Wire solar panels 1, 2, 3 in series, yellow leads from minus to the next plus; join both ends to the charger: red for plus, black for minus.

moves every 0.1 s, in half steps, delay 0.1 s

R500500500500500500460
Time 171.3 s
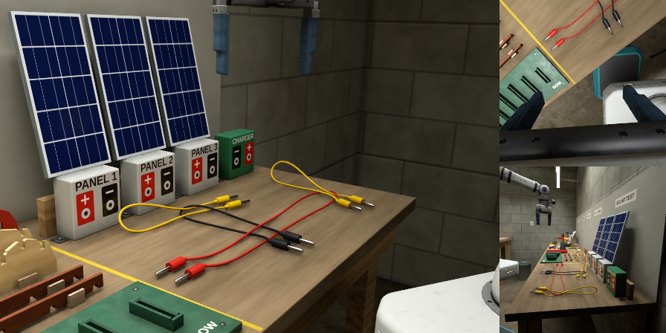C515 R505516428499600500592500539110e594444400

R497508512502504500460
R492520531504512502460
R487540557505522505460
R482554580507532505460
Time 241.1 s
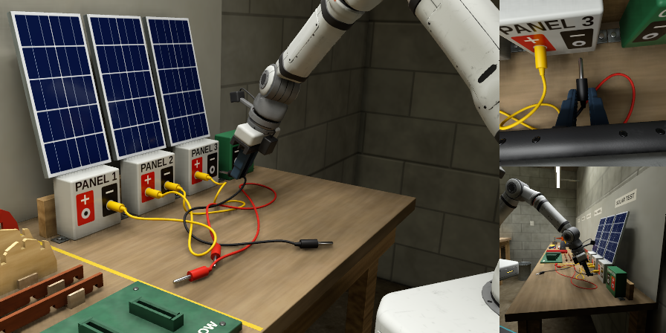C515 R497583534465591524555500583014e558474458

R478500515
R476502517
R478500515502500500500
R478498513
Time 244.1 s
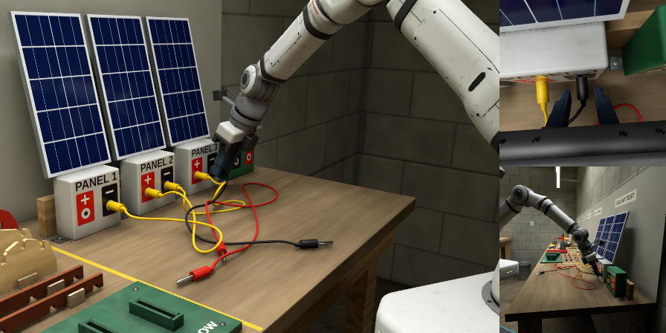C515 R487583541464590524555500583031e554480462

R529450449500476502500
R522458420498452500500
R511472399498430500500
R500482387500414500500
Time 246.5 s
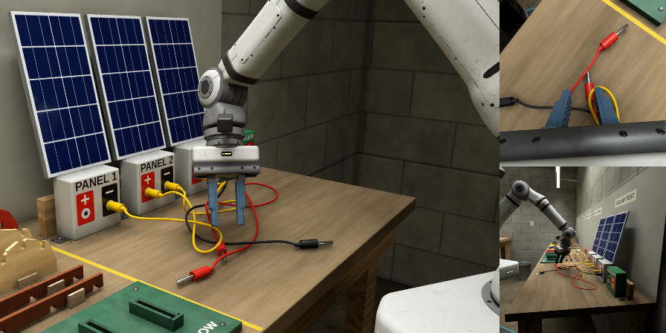C515 R496583456506591458401500484026e547468439

R508528501
R496520501
R484510498
R478504495
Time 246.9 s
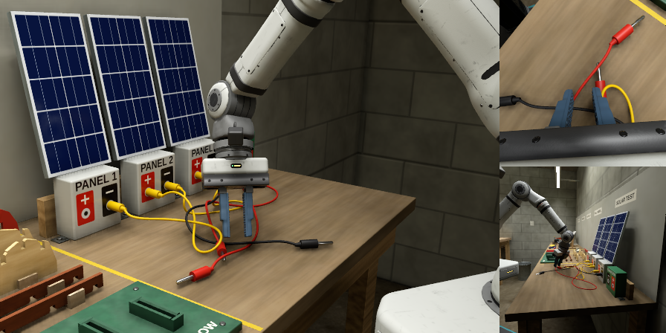C515 R497588457507591458401500483025e545470440

R478502495
R478502495
R482508498
R488514498
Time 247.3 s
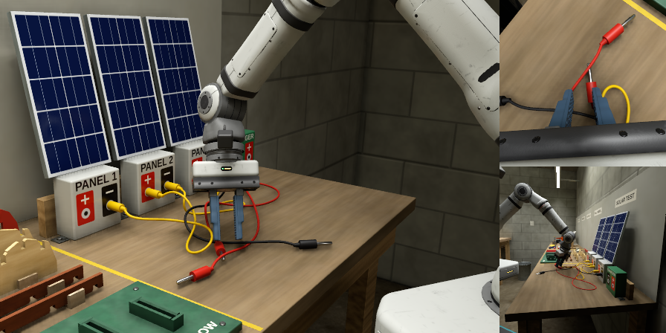C515 R493588456507591458401500483025e543471440

R492520499
R494520497
R496514499
R498504500
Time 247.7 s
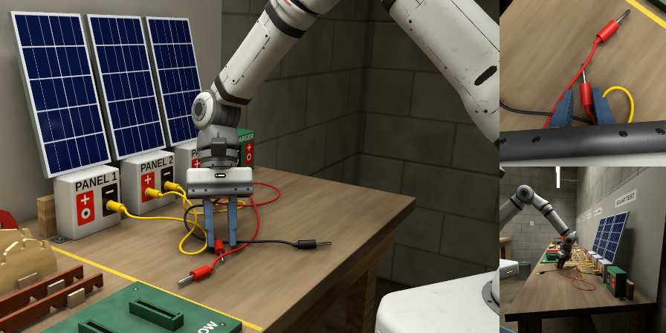C515 R491592455507591458401500483025e540474441

hold
R500500500500500500474
hold
hold
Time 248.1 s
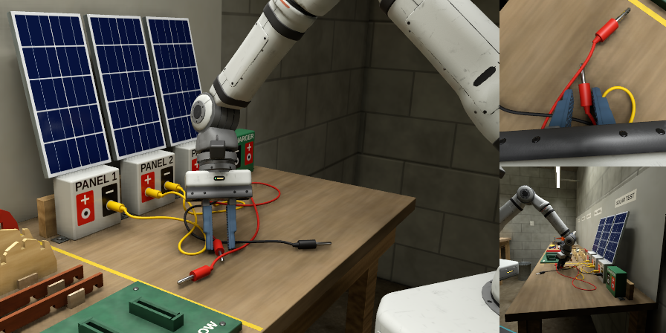C515 R491592455507591458401500483018e540474441

hold
hold
hold
R499496510
R497490520
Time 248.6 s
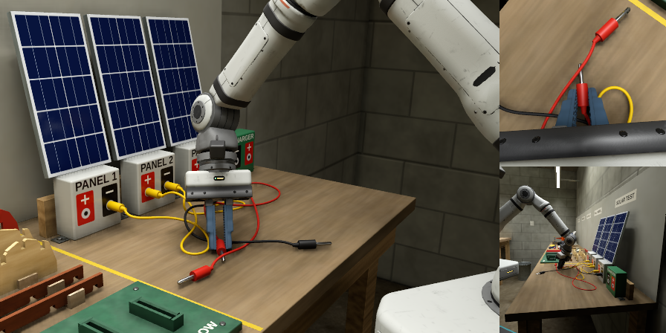C515 R491592456507591458401500483014e540474441

R496472518502504500500
R497450506504510501500
R490428497508524501500
R483420494510540499500
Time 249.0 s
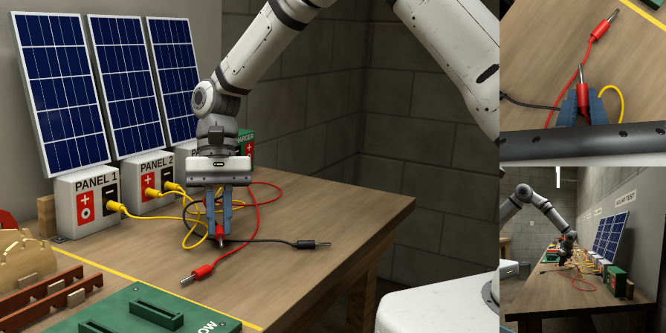C515 R489583458503592460400500491014e544469439

R473436492512558498500
R467458490512568498500
R465476490515572496500
R463484487515574496500
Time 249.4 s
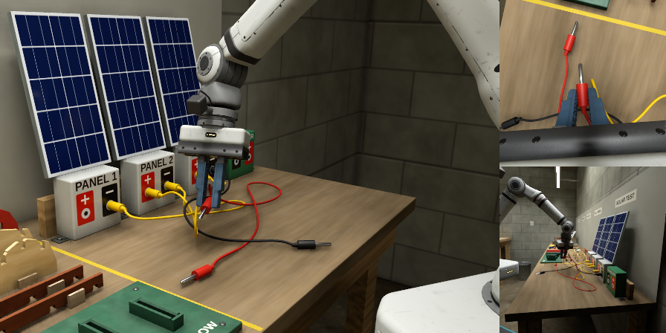C515 R483573456489595471407501536014e551462431

R463490489511574493500
R461492489509574493500
R459496493505574495500
R457498492502576498500
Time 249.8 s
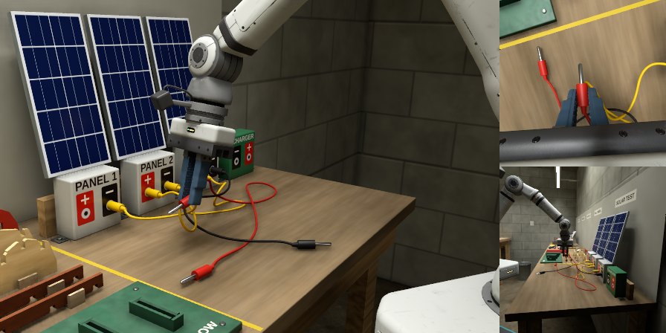C515 R475571454482597485437500578014e551460426

R456500494500576500500
R452502496499576504500
R448506497499574508500
R447508501498574512500
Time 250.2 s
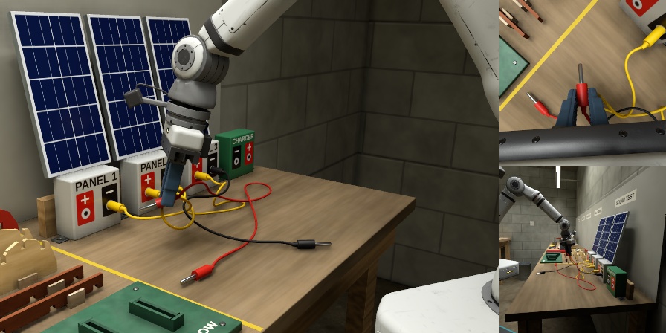C515 R467572454475597495480500598014e549460423

R445510505500574514500
R443512507504574517500
R442524511506568519500
R441534517508560519500
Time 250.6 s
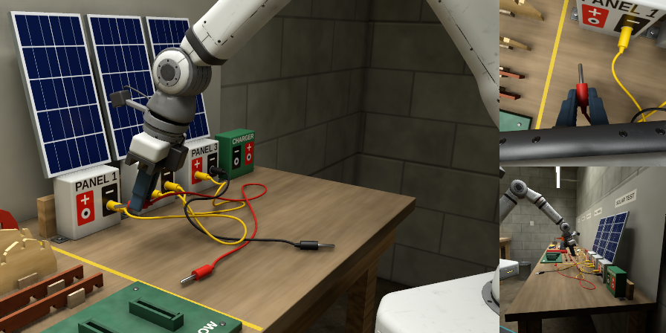C515 R455574455467594511531499595015e544462421

R449540522506544515500
R459538521506526513500
R476526515
R491510507501504504500
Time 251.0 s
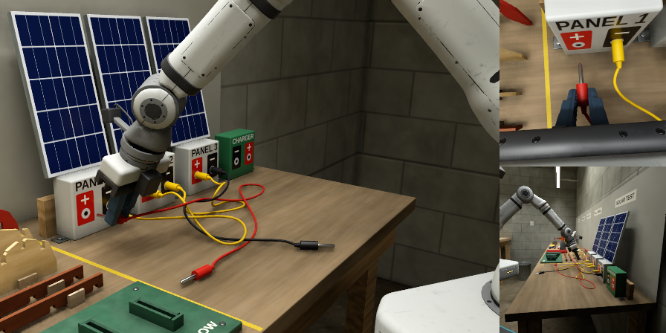C515 R445582459462589525555500584015e534470421

hold
hold
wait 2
R487500506502500502500
R476502513503500504500
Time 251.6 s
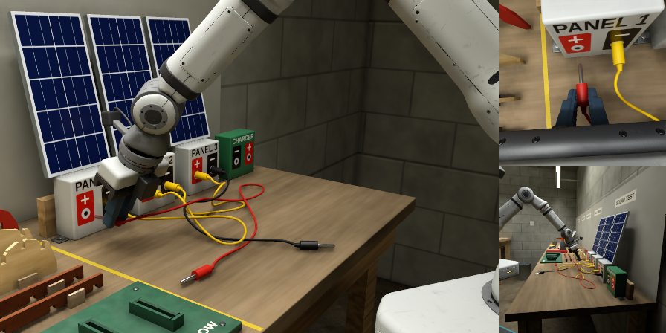C515 R445583459461589525555500583015e534470421

R472504517
R476500515
R478500515
R476498515
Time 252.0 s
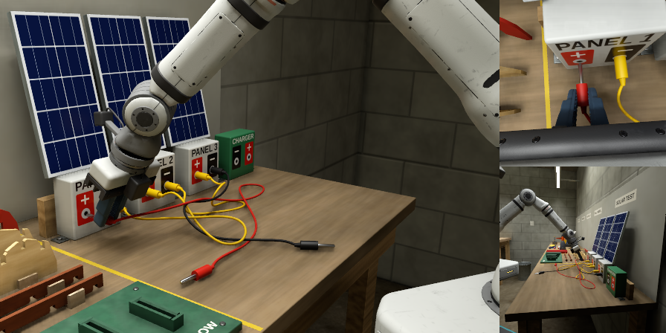C515 R440583462460588527555500583015e531473422

R471500521
R476502517
R476502517
R474500517
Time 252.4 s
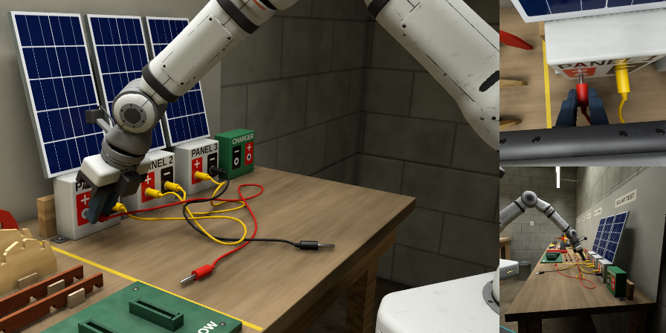C515 R436583465460588526555500583015e529476424

R469500520
R467500522
R476498517
R482498512
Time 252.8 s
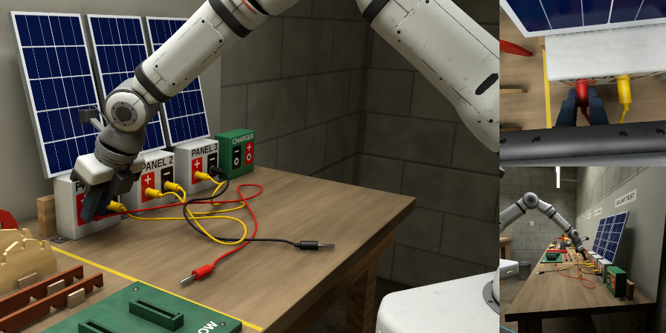C515 R434583466461589526555500583015e527478425

R489498509
R496498503
R500498500
R504498499
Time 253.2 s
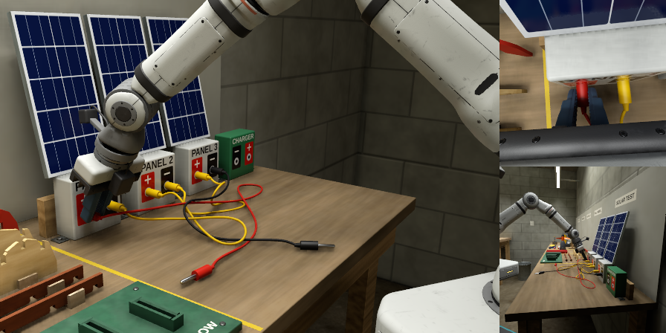C515 R434583466461588526555500583014e528477424

hold
hold
R504498499502502500517
hold
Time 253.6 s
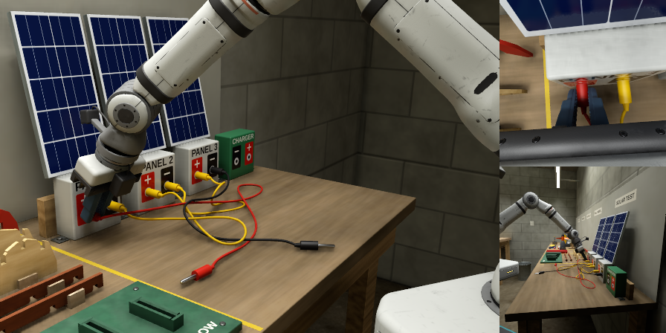C515 R434583466460588526555500583014e528477424

hold
R504496499
hold
hold
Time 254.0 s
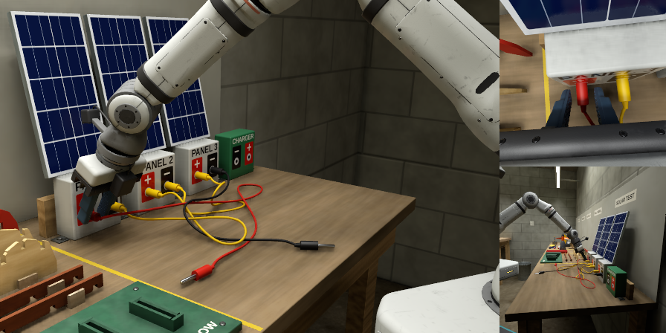C515 R434583466460587527556500583031e528477424

hold
hold
R513482492
R530464484500504500500
R556452485500526500500
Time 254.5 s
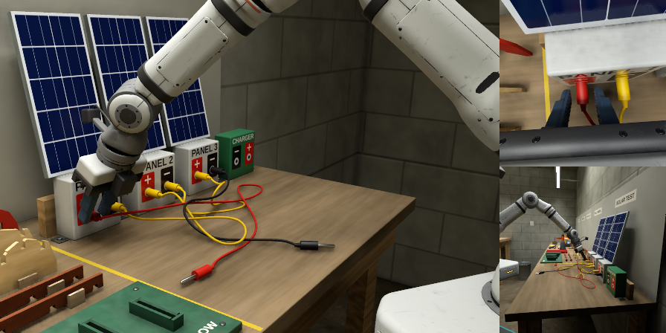C515 R436581465460587527556500583031e531473422

R577458496498550500500
R588472507498572498500
R591484516498586498500
R590492520498592498500
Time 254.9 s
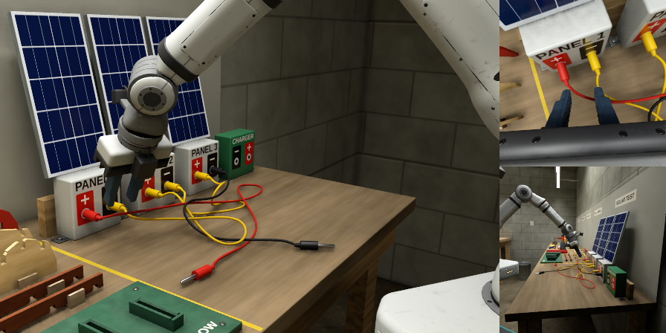C515 R449574464470588537578501562031e537467419

R594494518498594498500
R599496513498594498500
R602498507498592498500
R606500503498592500500
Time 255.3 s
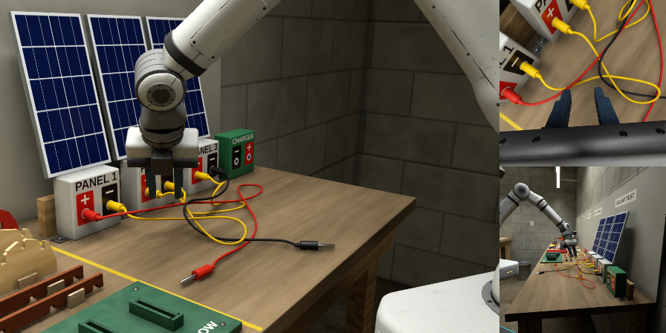C515 R471572467502589546600501494031e540464417

R613502498498594500500
R618504493498594500500
R621506487498592500500
R623506483498592500500
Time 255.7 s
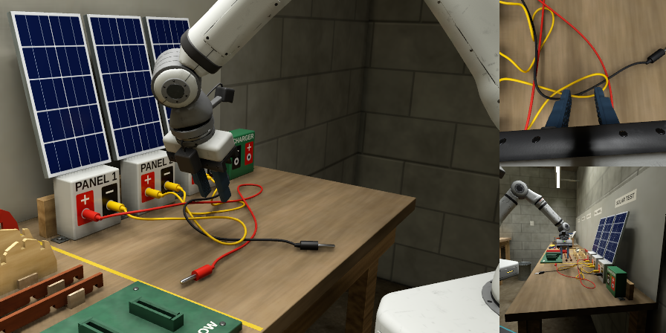C515 R494573467529590534575501434031e545461420

R626510480498594500500
R622512479498592502500
R616516478498586502500
R585528483500564500500
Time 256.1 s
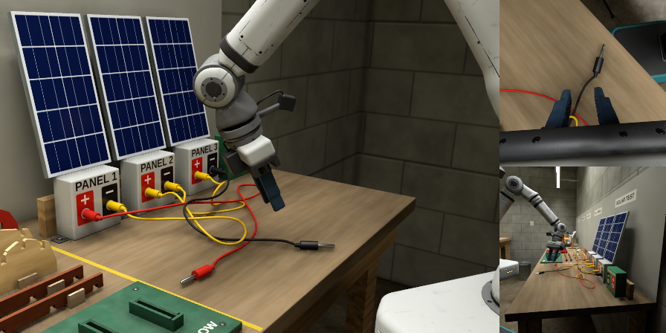C515 R516575463541590512527500404031e552458424

R550538490500540500500
R519530496500518500500
R506512499
hold
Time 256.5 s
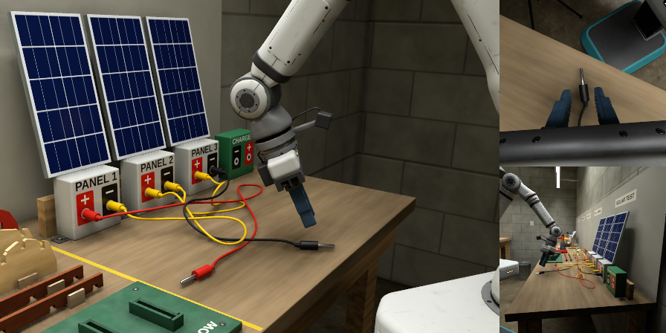C515 R529581461542591498494500400031e555458428

hold
R498514502500496500500
R496528499500494500500
R496540499500492500500
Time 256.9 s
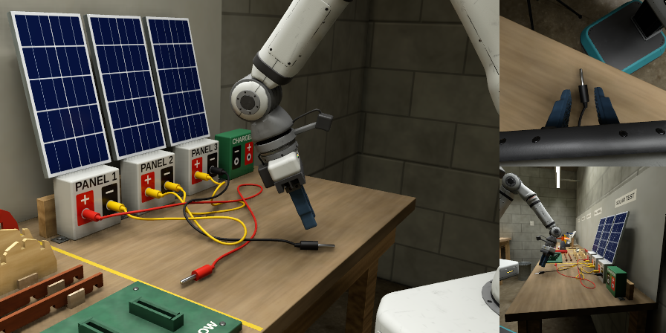C515 R528583461542591498496500400031e553459428

R496542499500494500500
R500538500
R498530500
R500518500
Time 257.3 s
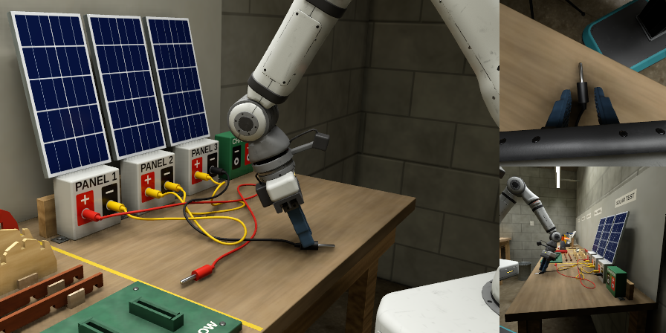C515 R528590461542591500499500400031e549462430

hold
hold
R502500500500500500468
hold
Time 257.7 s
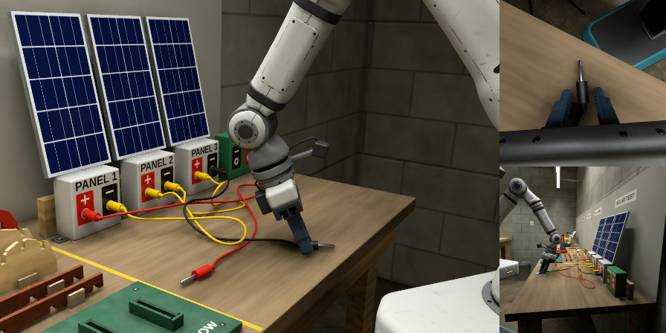C515 R528593461542591500499500400031e548463431

hold
hold
hold
hold
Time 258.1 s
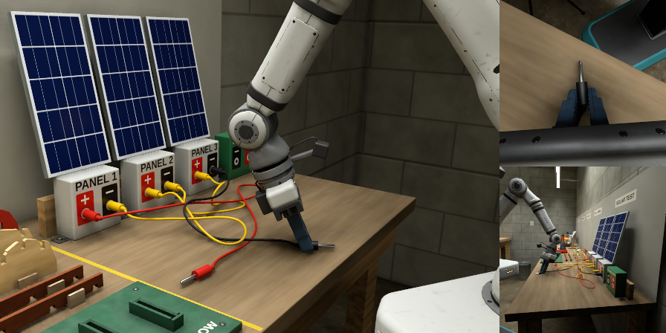C515 R528593461542591500499500400014e548463431

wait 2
R500474502500496500500
R501446506500488502500
R504424517499468508500
R507422527496446514500
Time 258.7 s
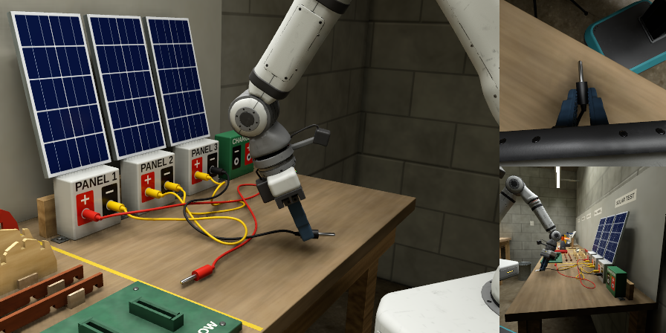C515 R528584462540592504509500400014e554458427

R503436537494428519500
R503454539491420523500
R501470540487416525500
R500476544483414522500
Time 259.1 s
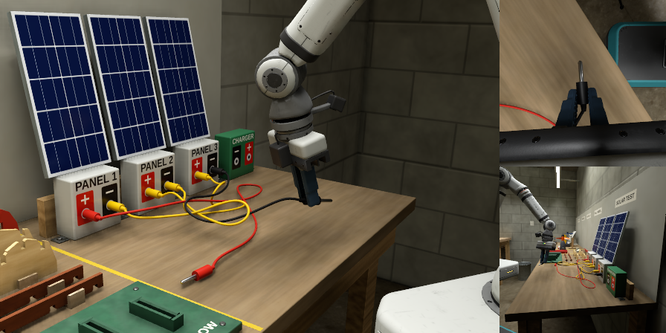C515 R529574469523596514553500415014e566452422

R497480556484412514500
R495482572487412508500
R490488592494410503500
R486494607500410502500
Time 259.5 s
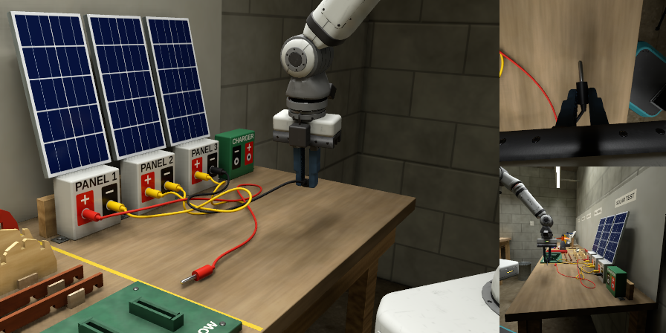C515 R528569484504599513595500470014e573450425

R481500621506414501500
R478504626512422502500
R476506628516428502500
R474508628520432505500
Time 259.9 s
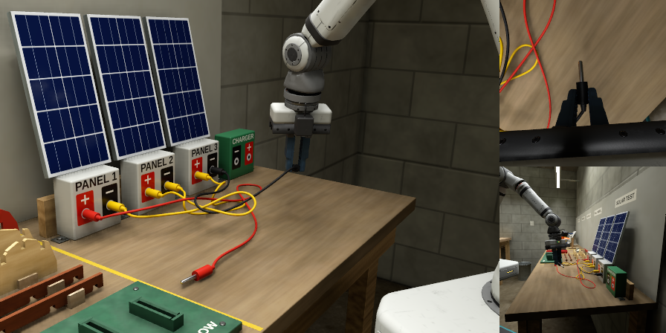C515 R524570510494598519597501525014e570456438

R472508627519436508500
R472510627519438510500
R470510627518438514500
R468512623516440514500
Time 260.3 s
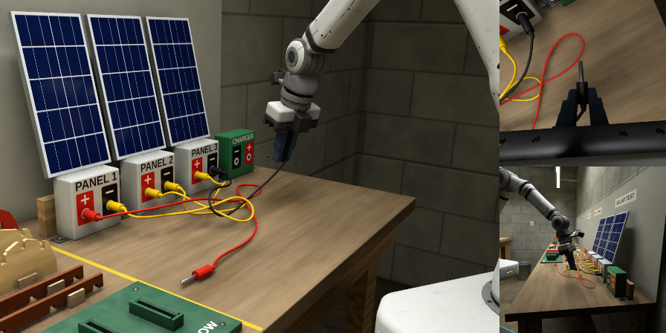C515 R519572536478594525576501565014e568465453

R464524606514450514500
R461540582511464511500
R463550552505480507500
R470548528
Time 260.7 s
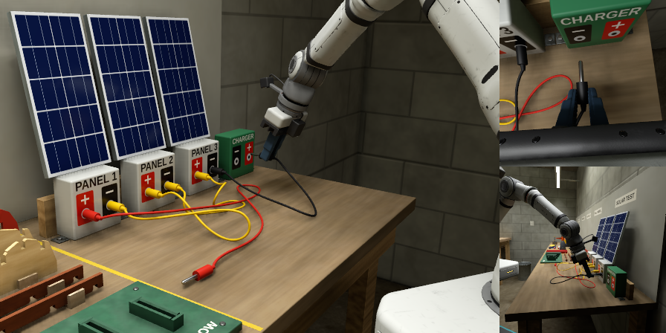C515 R512579554465591524556500583014e566478467

R483532510
hold
hold
hold
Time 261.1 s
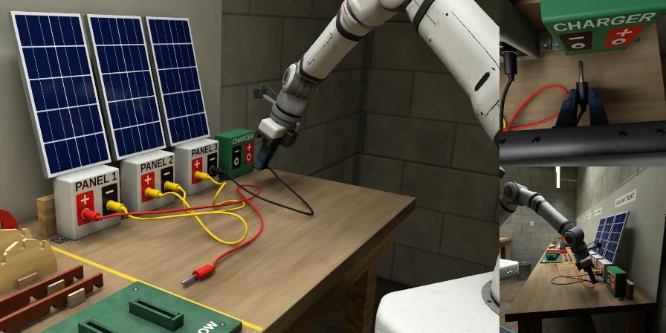C515 R510583555465590524556500583014e564481470

R487500506
R476500515
R474500517
R476500513
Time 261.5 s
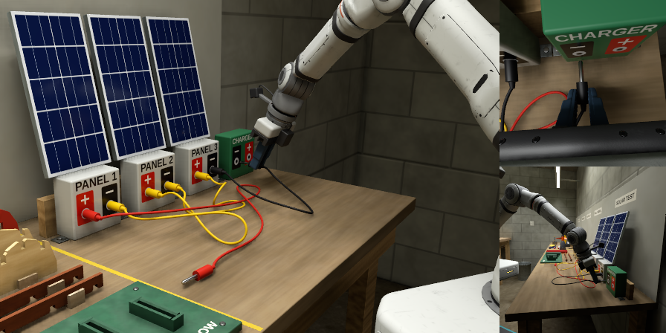C515 R506583558465591524556500583014e562484471

R478498513
R476498515
R476500517
R474500517
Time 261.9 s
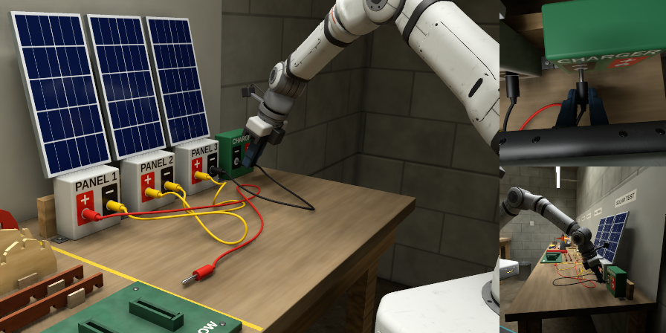C515 R503583560465591523556500583014e561487472

R474500517
R474500517
R467500520
R467500520
